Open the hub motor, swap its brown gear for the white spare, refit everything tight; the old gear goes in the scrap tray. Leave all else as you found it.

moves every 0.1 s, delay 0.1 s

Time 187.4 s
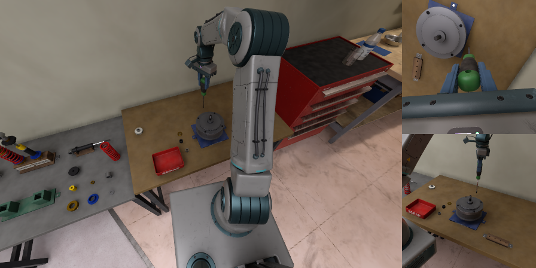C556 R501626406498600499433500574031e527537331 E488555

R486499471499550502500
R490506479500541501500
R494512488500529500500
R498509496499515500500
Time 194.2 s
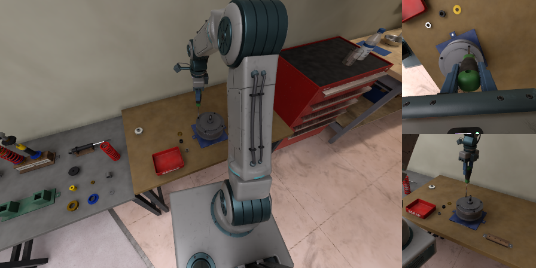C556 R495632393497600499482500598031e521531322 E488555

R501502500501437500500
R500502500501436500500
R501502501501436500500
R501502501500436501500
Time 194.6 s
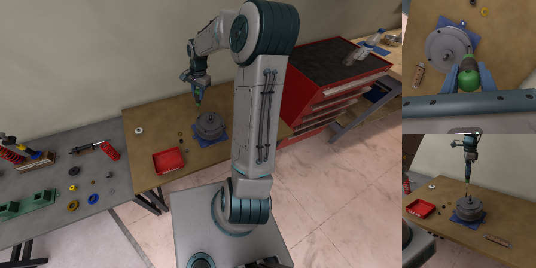C556 R495632393499600498413500548031e527532324 E488555

R501502501500436501500e517507508
R500502500501436500500
R500502501501436501500
R501502501501436501500
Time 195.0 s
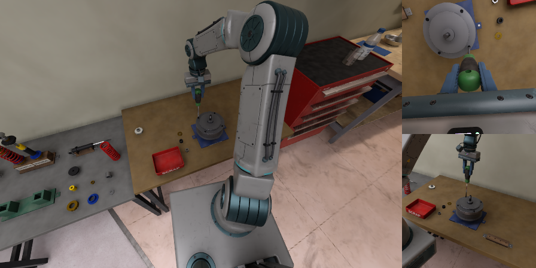C556 R495632393502600497407501462031e533534327 E488555

R500502501501436501500e519507507
R500502501501436501500
R500502501501436501500
R500502501501436501500
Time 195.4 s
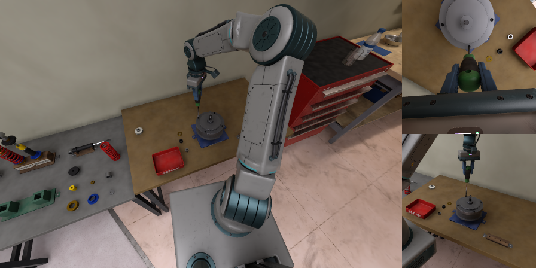C556 R496632393504600499472500404031e539537329 E488555

R499502500501436501500
R500502501500436501500e524512508
R500502501500436501500
R500502501500436501500
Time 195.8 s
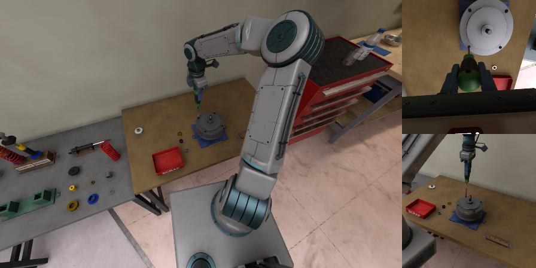C556 R496632394504600502558500418031e547540331 E488555

R500502500501436501500
R500502500501436501500e526520510
R500502500500436501500
R501502501500436501500
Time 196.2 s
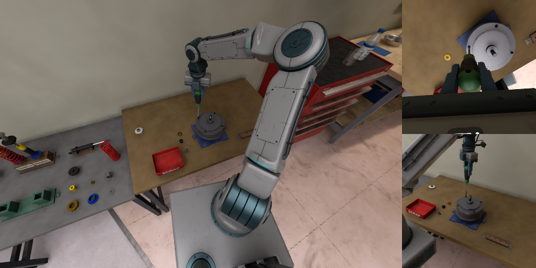C556 R496632394501600504600499494031e556546335 E488555

R501501501500440501500
R501501500500461501500
R501501500500484500500
R500501500500496500500
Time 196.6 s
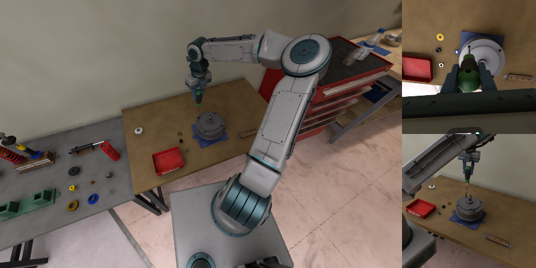C556 R496632394498600503582500557031e563553338 E488555

hold
hold
R501496500500524500500
R501492500499549500500e487481490
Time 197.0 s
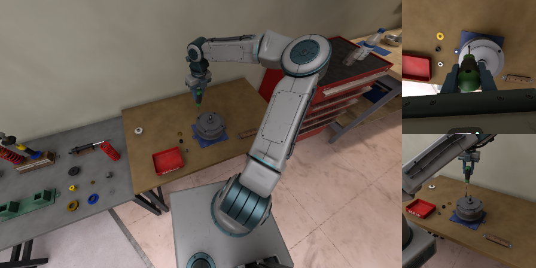C556 R496632394498600503582500557031e563554338 E488555

R500492500499562500500e481479489
R499497500500562500500e479481490
R500500500500562499500
R500500499499562499500
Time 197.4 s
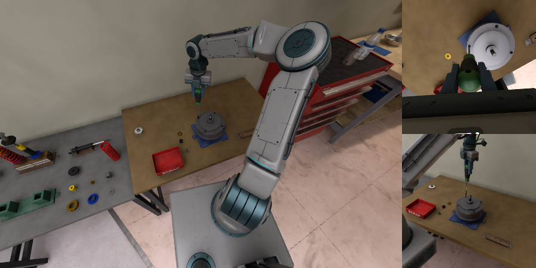C556 R496630394501600504597500474031e557546334 E488555

R500500500499563500500
R500500500500563500500
R500499500500562499500e481490494
R500499499499562499500
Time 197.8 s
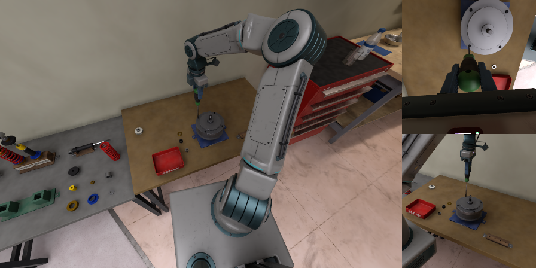C556 R496630394503600502540500408031e547539330 E488555

R501500500499562500500
R500500500500563500500
R499500499500563500500
R499499500500562500500e486495496
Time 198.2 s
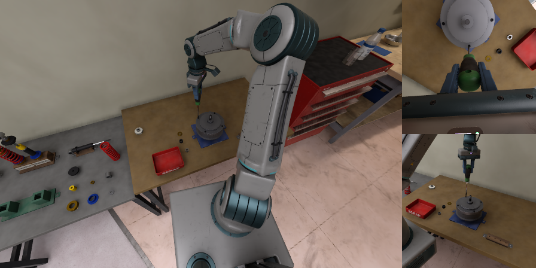C556 R495630393503600499453500412031e539536328 E488555

R500500500499562500500
R501500500499562500500
R500499500500562500500
R499499500500562500500
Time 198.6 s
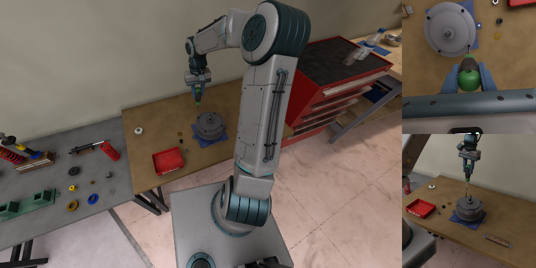C556 R495630393500600497402500481031e533534326 E488555

R499500500500563500500
R500500500499563500500e489496495
R500501500500562500500
R501503500500558500500
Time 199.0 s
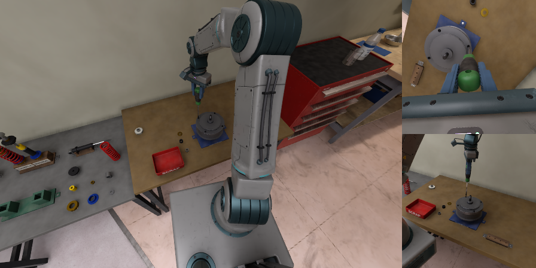C556 R495630393498600498424500565031e528532324 E488555

R500505499500538500500
R500506500500511500500
R500504500500479500500
R500502501500455500500
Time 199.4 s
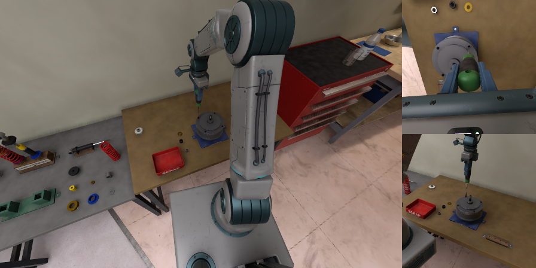C556 R495632393497600499455500589031e524531323 E488555

R500502500500443500500e515505508
R501502500501440500500
R501502500501440501500
R501502501500440501500
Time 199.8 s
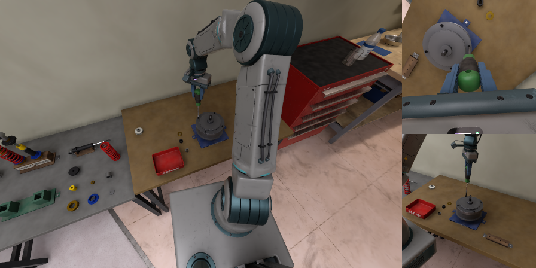C556 R495632393499600497405500531031e529533325 E488555

R500502501500440500500
R500502501501440500500
R501502500501440501500e517506506
R501502501501439501500
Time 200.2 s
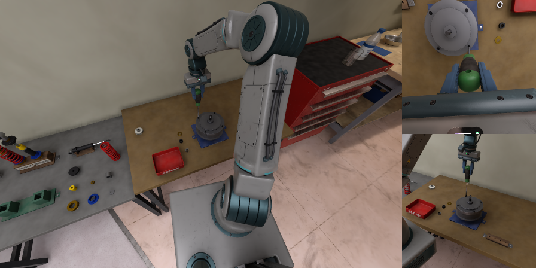C556 R495632393502600497413501450031e533535327 E488555

R501502501501439501500
R500502501501440501500
R500502501501440501500e519508506
R500502501501440501500
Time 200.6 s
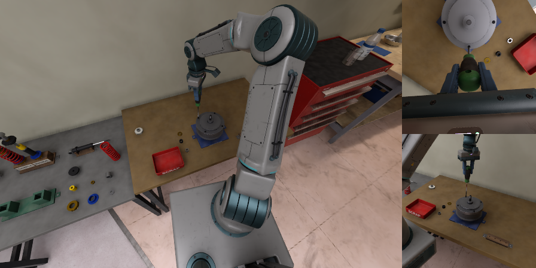C556 R496632393504600499480500402031e540537329 E488555

R500502501501439501500
R499502501501439501500
R499502501501440501500e523514508
R500502501500440501500
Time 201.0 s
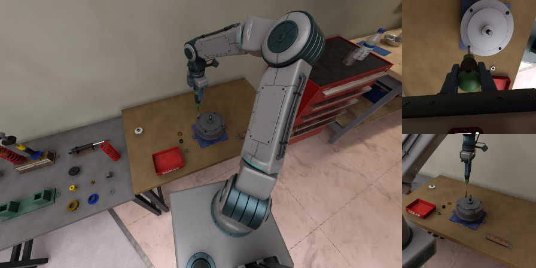C556 R496632394503600502560500420031e547540332 E488555

R500502500500440501500
R500501500501440501500
R500501500501440501500
R500501500500439501500e524523511
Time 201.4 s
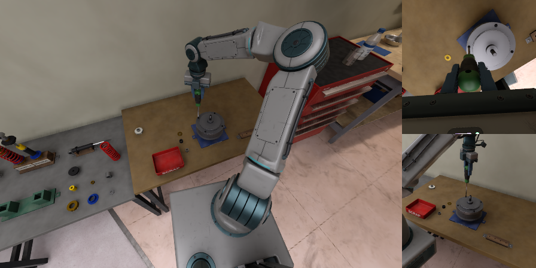C556 R496632394501600504600499492031e556546335 E488555

R500501501500439501500
R501501501500444501500
R501501500500464501500
R501501500500485501500
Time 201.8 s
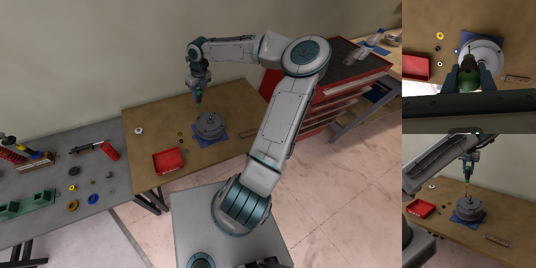C556 R496632394498600503576500565031e564554339 E488555

hold
hold
R500496500500523500500
R500492500499547500500e487481490
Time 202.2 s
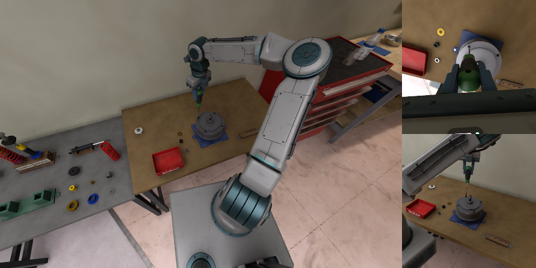C556 R496632394497600503574500568031e565556339 E488555

R500492500499559499500e482478489
R499497500499560499500e480480491
R500500500500560499500
R500500500500560500500
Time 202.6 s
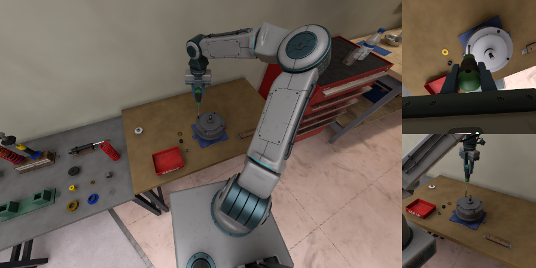C556 R496630394500600503600500491031e558548335 E488555

R500499499500561500500
R501500500499561500500e480487493
R500500500499560499500
R500500500499560499500
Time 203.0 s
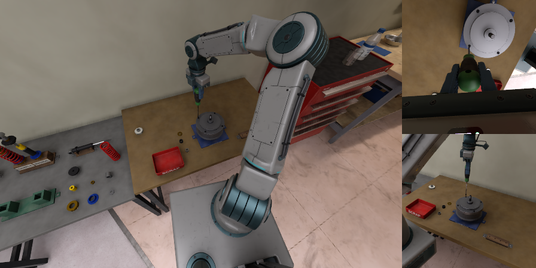C556 R496630394502600502557500418031e550540331 E488555

R499499500500560500500
R500499499500561500500e484493495
R501499499500561500500
R500500500499560500500
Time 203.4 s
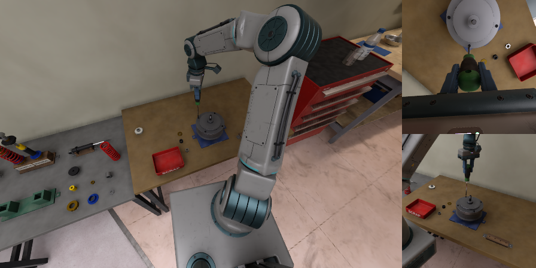C556 R496630393503600499475500403031e542537329 E488555

R499500500499560500500
R499500500499560500500
R500500500500560500500e488495495
R500499500500560500500
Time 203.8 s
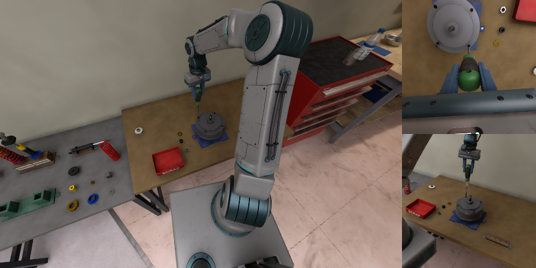C556 R495630393501600497410500456031e535534327 E488555

R499500499499560500500
R499500500499561500500
R500500500500561499500
R500499500500560499500e489496494
